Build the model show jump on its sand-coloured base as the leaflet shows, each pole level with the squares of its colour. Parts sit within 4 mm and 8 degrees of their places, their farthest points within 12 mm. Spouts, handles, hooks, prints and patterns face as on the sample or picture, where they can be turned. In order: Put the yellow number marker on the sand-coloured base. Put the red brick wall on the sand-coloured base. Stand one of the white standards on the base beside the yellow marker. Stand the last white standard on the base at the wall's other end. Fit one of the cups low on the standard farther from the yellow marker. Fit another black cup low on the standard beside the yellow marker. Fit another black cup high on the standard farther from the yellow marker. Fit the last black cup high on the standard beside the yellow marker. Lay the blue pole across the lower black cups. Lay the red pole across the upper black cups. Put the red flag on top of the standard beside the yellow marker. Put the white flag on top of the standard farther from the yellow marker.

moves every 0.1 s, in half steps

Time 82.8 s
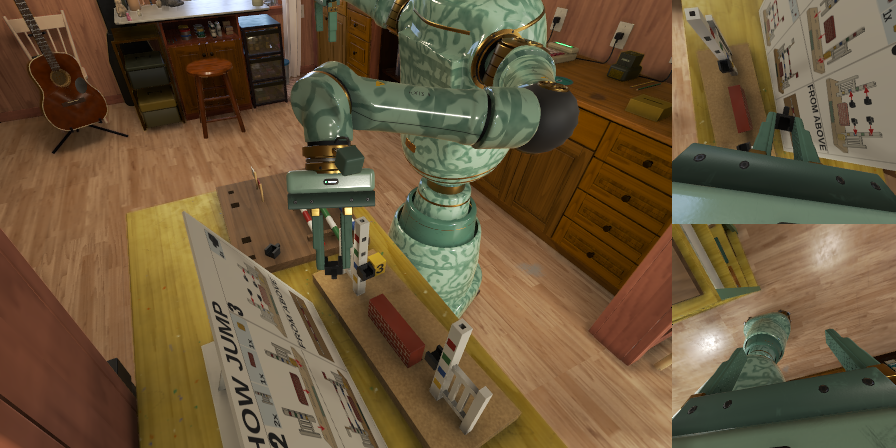C540 R497569542499600500467500594110e496542609 L506594339506586449401500489023e574555374

L589504443500454500500
L595504447500456500500
L597506453499460498500
L593512463499466498500
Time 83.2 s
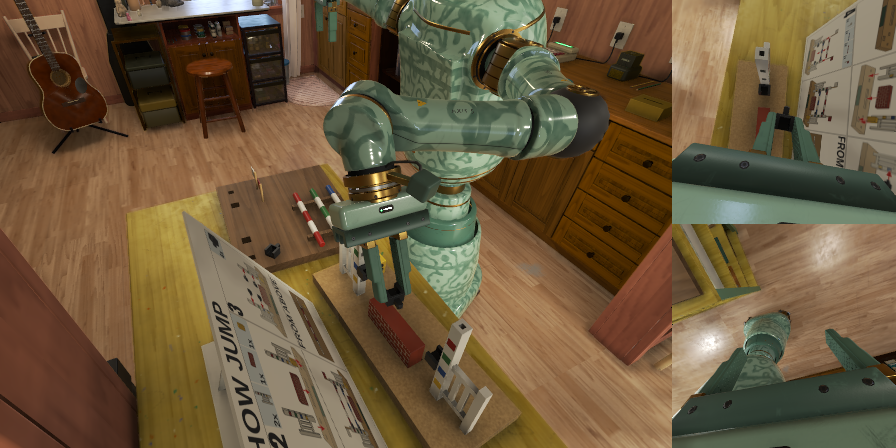C540 R497569542499600500467500594110e496542609 L525595329521586453409500459023e583555372

L582516472500474500500
L557520481502484499500
L533522486
L514516492500498500500
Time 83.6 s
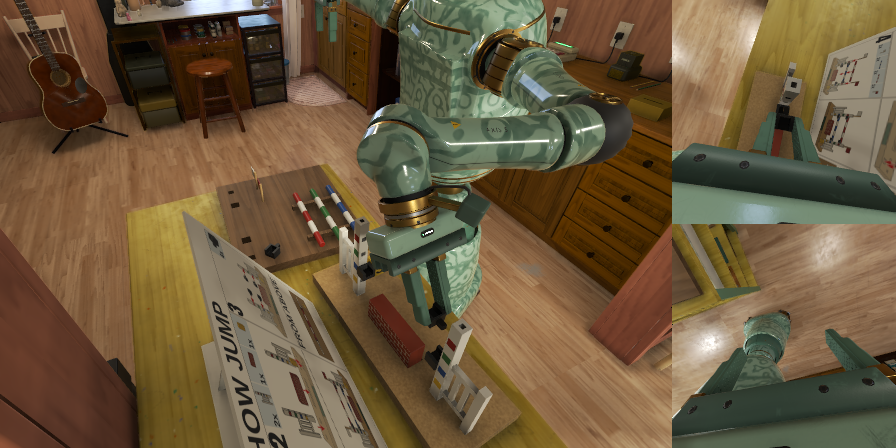C540 R497569542499600500467500594110e496542609 L536599325526586456413501450023e591557371

L504506498
hold
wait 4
L502496499
L504496494499500498500
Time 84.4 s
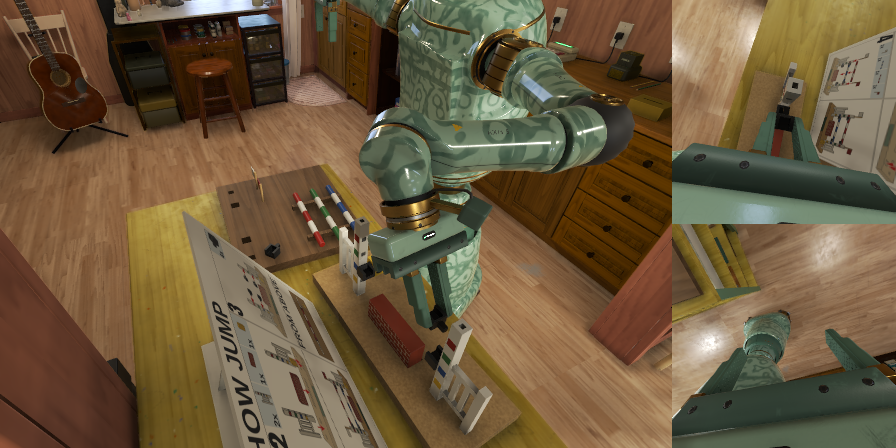C540 R497569542499600500467500594110e496542609 L536600324525586456413500450023e591558371

L505496491499498498500
L505496491497498499500
L505496491
L507496491
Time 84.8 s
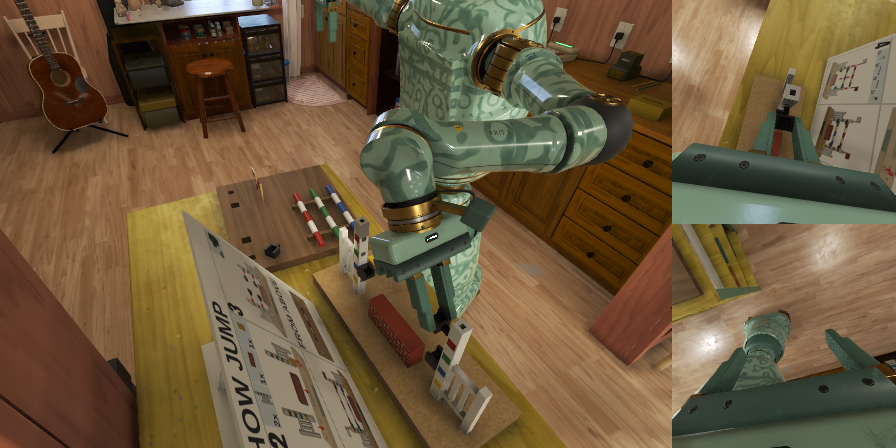C540 R497569542499600500467500594110e496542609 L537599323527585455414500449023e591558371

L507498491
L506500493
L506500493
L507498491
